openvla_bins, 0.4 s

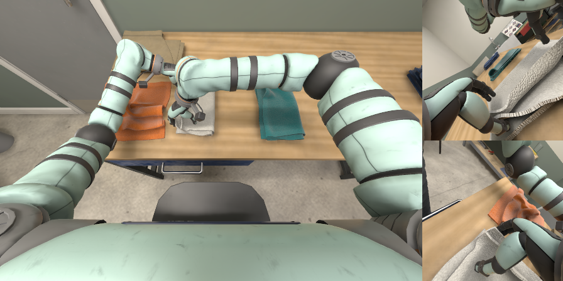R -91 -62 501, 24 37 90, -97 9 22, 51, tips 13 7 105, 18 71 105, 3 71 105. L -91 -217 563, 39 34 86, -92 15 36, 51, tips 12 -8 105, 18 -72 105, 3 -72 105. Base. Head 0 57. Camera 1285, 0 -37 -93

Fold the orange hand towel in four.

104 124 116 131 124 147 163 128 128 128 128 128 128 128 128 128 98 127 121 128 116 115 163 128 128 128 128 128 128 128 128 128 128 128 128 128 128
